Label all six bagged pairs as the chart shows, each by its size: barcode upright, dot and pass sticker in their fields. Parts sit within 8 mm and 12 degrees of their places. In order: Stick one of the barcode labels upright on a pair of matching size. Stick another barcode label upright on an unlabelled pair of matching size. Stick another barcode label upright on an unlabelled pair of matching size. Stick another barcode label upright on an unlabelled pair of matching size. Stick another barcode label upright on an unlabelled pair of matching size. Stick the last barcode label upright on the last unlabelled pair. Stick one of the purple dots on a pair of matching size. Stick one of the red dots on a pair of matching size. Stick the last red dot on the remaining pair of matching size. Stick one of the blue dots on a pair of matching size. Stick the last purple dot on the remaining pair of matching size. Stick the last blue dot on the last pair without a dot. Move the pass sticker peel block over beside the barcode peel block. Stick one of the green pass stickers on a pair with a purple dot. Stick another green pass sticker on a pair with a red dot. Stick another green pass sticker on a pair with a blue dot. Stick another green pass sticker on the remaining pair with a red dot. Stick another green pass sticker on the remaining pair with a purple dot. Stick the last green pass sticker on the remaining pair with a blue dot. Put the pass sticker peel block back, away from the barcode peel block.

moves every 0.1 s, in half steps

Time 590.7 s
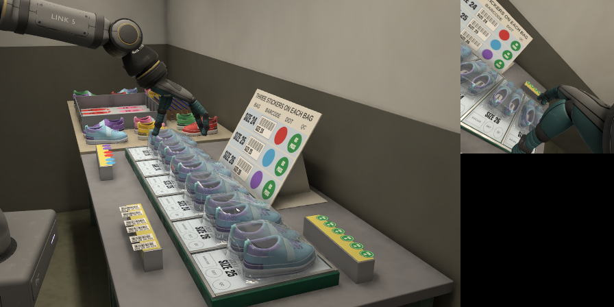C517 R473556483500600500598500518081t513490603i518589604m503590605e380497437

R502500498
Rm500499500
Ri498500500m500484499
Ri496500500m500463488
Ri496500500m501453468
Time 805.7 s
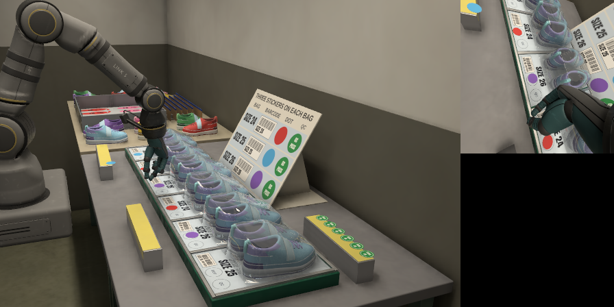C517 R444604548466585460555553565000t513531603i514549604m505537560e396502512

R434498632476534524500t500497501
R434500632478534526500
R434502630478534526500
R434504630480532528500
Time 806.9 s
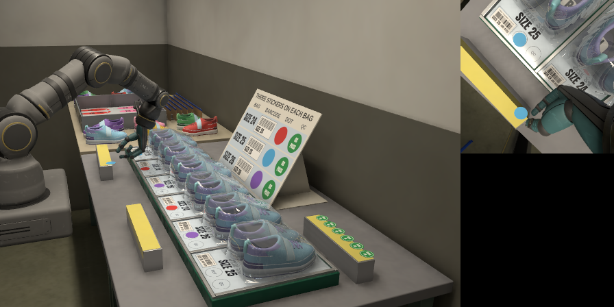C517 R412608605415544470542590514002t513529604i513551605m505536562e411532548

hold
hold
R500498498500500500500
hold
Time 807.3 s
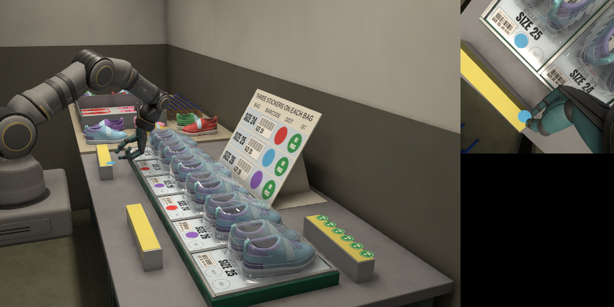C517 R411609606414542472540591513002t513529604i513551605m505536562e412533548

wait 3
R502498498
hold
hold
R501510496
R499520496502500500500
R493530495
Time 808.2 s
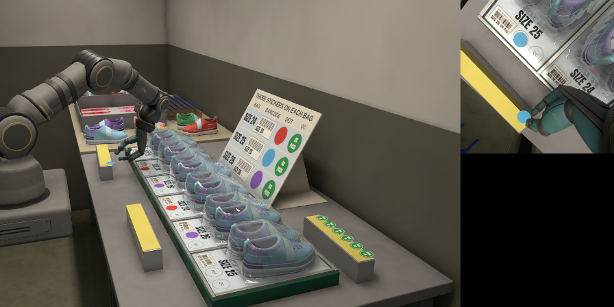C517 R411610606414542472540591513002t513529604i513551605m505536562e412534548

R487530494
R485522492
R485510492
R485502494
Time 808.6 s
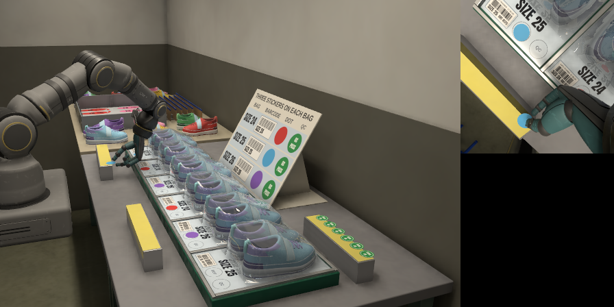C517 R409614605414542472540591513002t513529604i513551605m505536562e412534548

R487498494
R491492495
R495486497
R500480498
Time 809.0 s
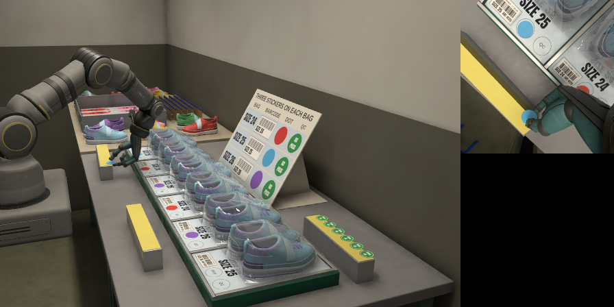C517 R407613605414543472540590513003t513529604i513551606m505536562e411532548

R503476495
R511472480502496498500
R520470460503492493500
R534472436505488491500
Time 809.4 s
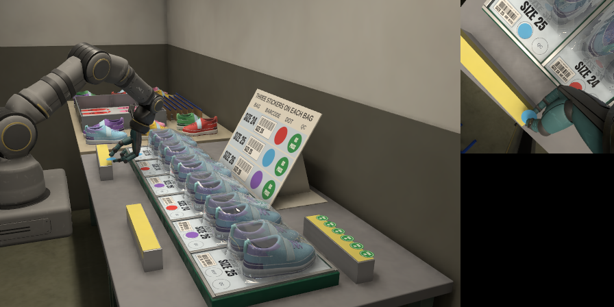C517 R408609602415544471542590515002t513529604i513551606m505536562e410528545

R547476415504484489500
R560480393504482487500
R569482377506480485500
R574486368508480485500
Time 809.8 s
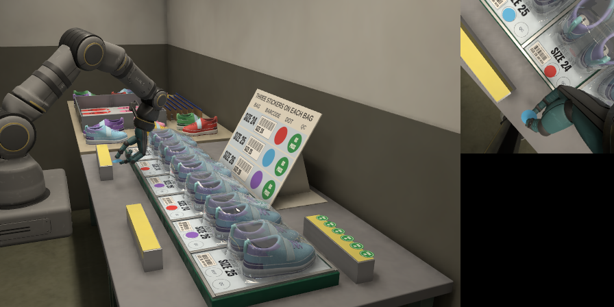C517 R418606585422552464546586522002t513529604i513551606m505536562e409518535

R575488364508478485500
R573492364508478485500
R575492364508478485500
R575494364508478487500
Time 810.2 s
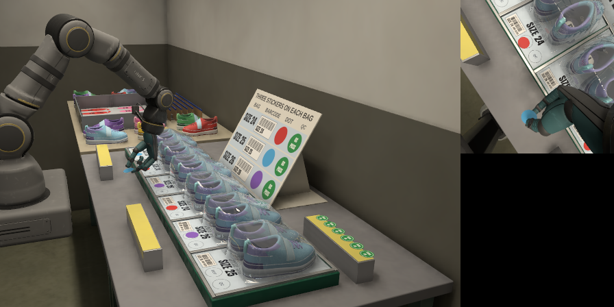C517 R431604561433561458551579533002t513529604i513551606m505536562e406510523

R575496364508478487500
R573498363508478487500
R573498363510480486500
R573498363510480486500
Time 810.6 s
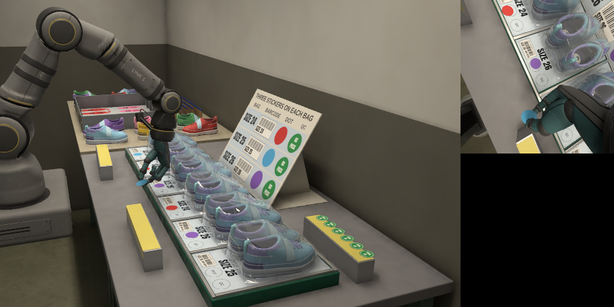C517 R445604536444569454552573544002t513529604i513551606m505536562e404506514

R573500364510478486500
R573502364510478488500
R573502364512478488500
R575502362512480488500
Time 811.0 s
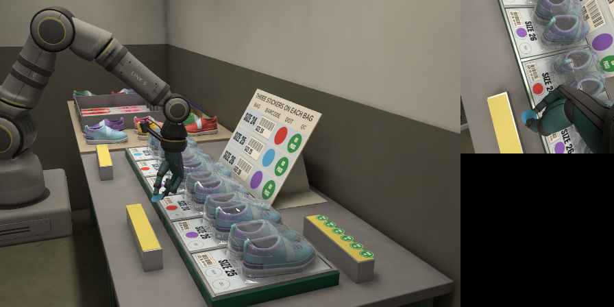C517 R458605512455576453551565556002t513529604i513551606m505536562e406506506

R573504363512478488500
R575506362512478488500e532528434
R573508363513478490500
R573508363513480490500
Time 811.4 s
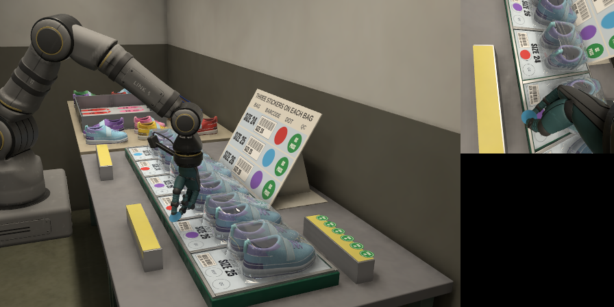C517 R472606488466582454547557567002t513529604i513551606m505536562e411511494

R573510364515480490500
R570512369515478490500
R563514378515478490500
R554516394513480492500
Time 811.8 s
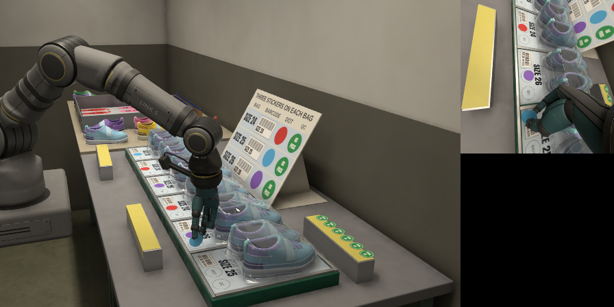C517 R484608465477588458541548578002t513529604i513551606m505536562e419522481

R547516413511484492500
R534518436509488494500
R523518456505490495500
R512514476
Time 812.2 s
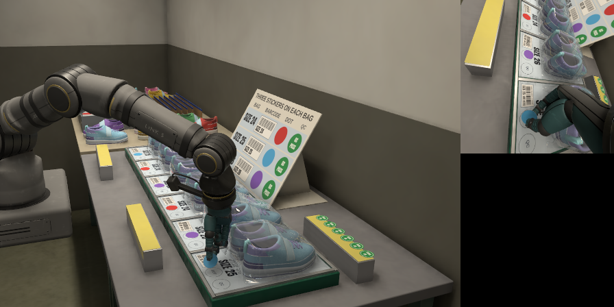C517 R491611452483591463535541584002t513529604i513551606m505536562e423535474

hold
hold
hold
hold
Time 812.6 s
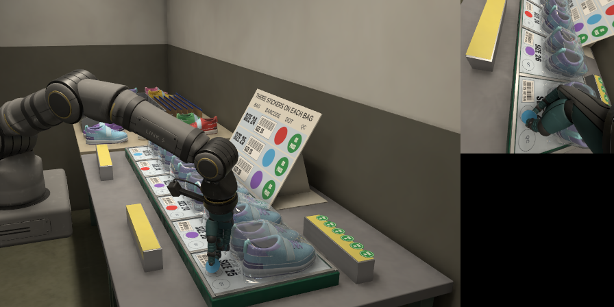C517 R492612451484591462534541585002t513529604i513551606m505536562e424536473

hold
hold
R501500504
hold
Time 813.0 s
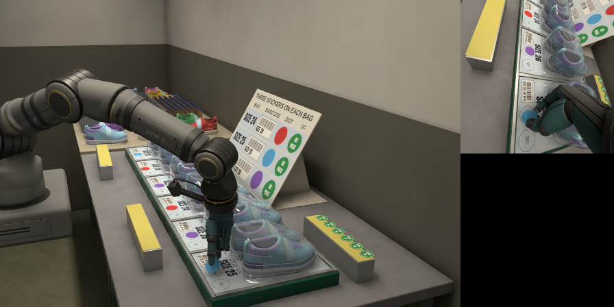C517 R492612451484591462534541584002t513529604i513551606m505536562e424536473

hold
hold
hold
hold
hold
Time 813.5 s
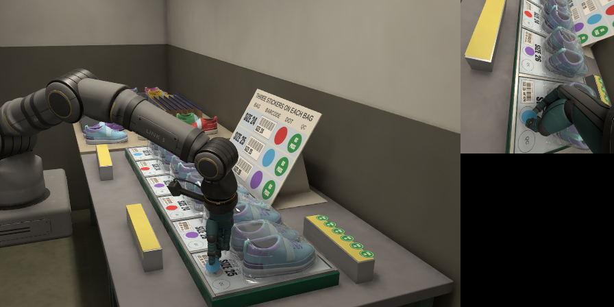C517 R492612451484591462534541584002t513529604i513551606m505536562e424536473

hold
hold
hold
hold
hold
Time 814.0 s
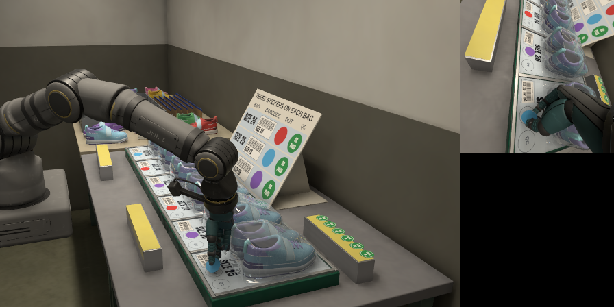C517 R492612451484591462534541584002t513529604i513551606m505536562e424536473

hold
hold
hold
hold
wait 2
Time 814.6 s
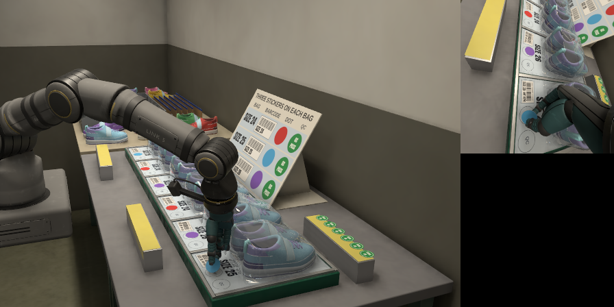C517 R492612451484591462534541584002t513529604i513551606m505536562e424536473

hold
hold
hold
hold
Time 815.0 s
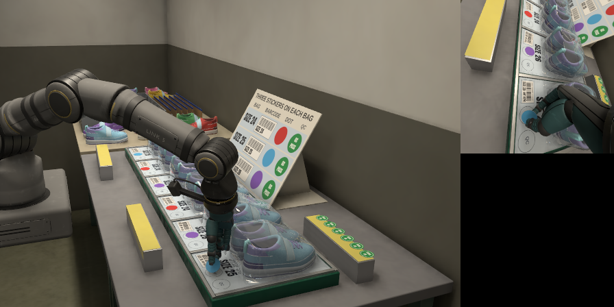C517 R492612451484591462534541584002t513529604i513551606m505536562e424536473

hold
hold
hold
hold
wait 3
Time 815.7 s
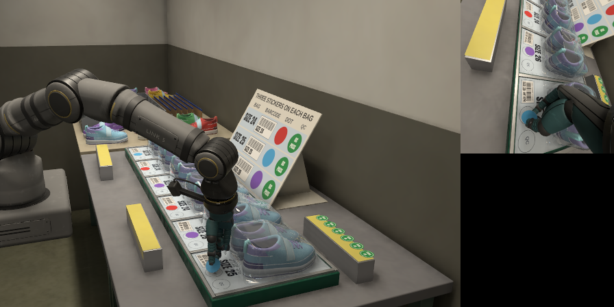C517 R492612451484591462534541584002t513529604i513551606m505536562e424536473

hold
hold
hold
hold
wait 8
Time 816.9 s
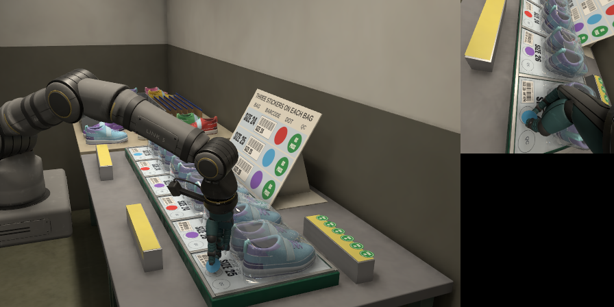C517 R492612451484591462534541584002t513529604i513551606m505536562e424536473

R500500500504500499500
R500506498515500493500
R497512496528500487500
R497516496538500484500
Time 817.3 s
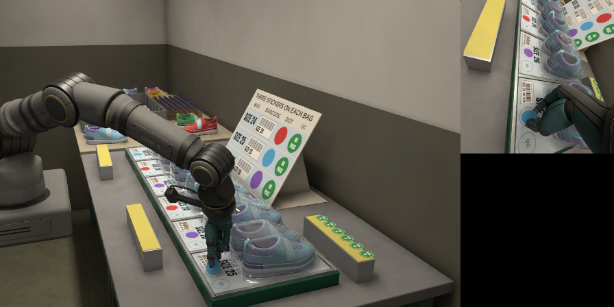C517 R492614451489595472536530588002t513529604i513551606m505536562e423537471

R497514496542500483500
R499512496540500483500
R499508496534500484500
R499504496521500491500
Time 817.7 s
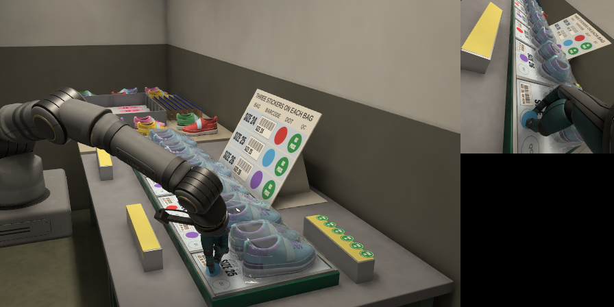C517 R492616451498600495538506592002t513529604i513551605m505536562e420544463

hold
hold
hold
R500502502504500499500
R500502502508500497500
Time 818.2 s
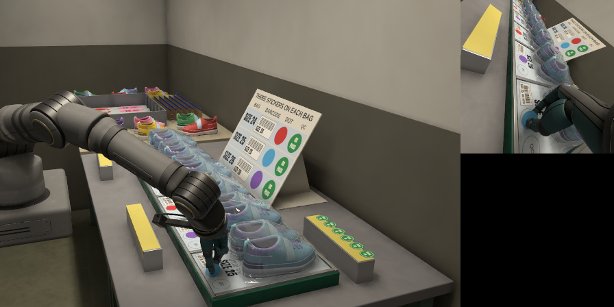C517 R492616451499600497538503593002t513529604i513551605m505536562e420545462

R500504502511500494500
R500506502513500494500
hold
R500506502506500499500
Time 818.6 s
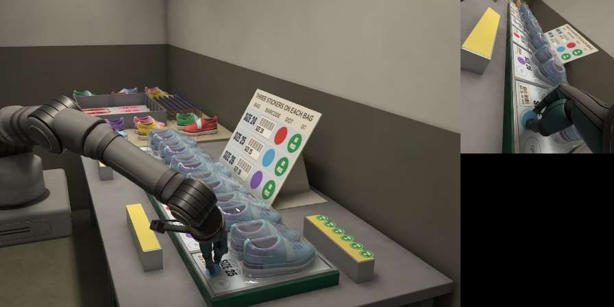C517 R492616451502600504538496593003t513528604i513551606m505536562e419548460

R500506502t499501500
hold
hold
Ri499510500
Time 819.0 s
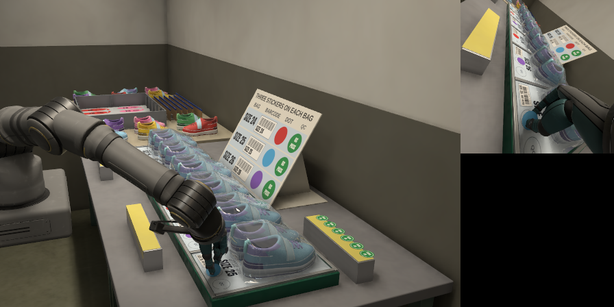C517 R492616451502600505538495592003t512528604i513551606m505536562e419548460

Rt499500500i499508499
Rt500499500i499508499
Rt501499500i499508499
Ri499504501
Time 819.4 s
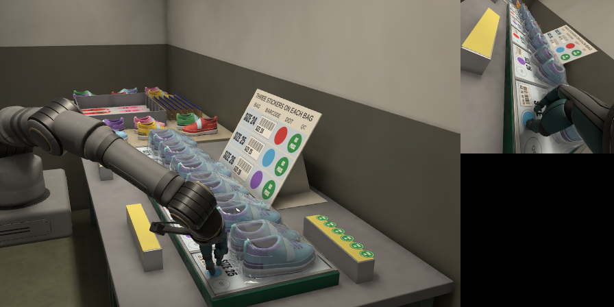C517 R492617451502600505538495592008t512528604i512561605m505537562e419548460

Ri500500501
Rt501500500
Rt502500500
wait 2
R503498504510500496500
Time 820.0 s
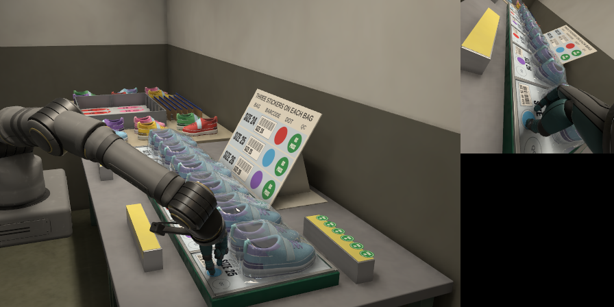C517 R492617451502600505538494592008t513528604i512562606m505536562e419548460

R505494507517500493500
R505498507515500493500
R503504508t499500500
Ri503501500
